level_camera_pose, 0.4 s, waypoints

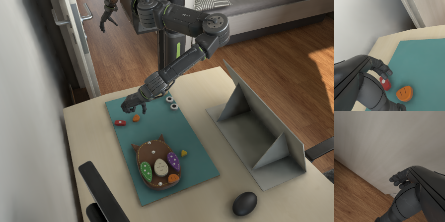R -383 883 1571, 27 96 8, -90 28 -34, 81, tips 13 -10 103, 18 89 104, 3 90 105, -11 90 102, -24 88 86. L -127 766 698, 0 100 0, 99 0 -17, 58, tips 13 -4 104, 20 -74 105, 5 -74 105, -9 -34 56, -18 -33 50. Base. Camera 1571, 0 74 67, 100 0 0
R404721643527596508410528466081t500500500i500500500m500500500r500500500l500500500 L468692425500600500599500483058t500500500i500500500m500500500r500500500l500500500 B500500500

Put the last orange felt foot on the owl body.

L468697425500600500599500483039t500488500i500511500m500511500l501500499
